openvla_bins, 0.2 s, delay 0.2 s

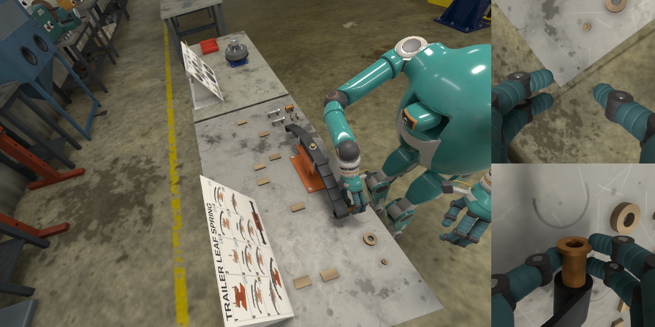R 400 165 828, 25 89 39, 26 32 -91, 17, tips 0 -15 145, 12 21 146, -12 16 146. L 507 165 551, -8 77 64, 48 -53 70, 35, tips 0 27 146, 12 -25 147, -12 -25 147. Base. Camera 864, -17 -62 -77

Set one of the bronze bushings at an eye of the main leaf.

128 130 124 135 155 138 4 128 128 128 128 128 128 128 128 128 128 128 128 128 128 128 71 128 128 128 128 128 128 128 128 128 128 128 128
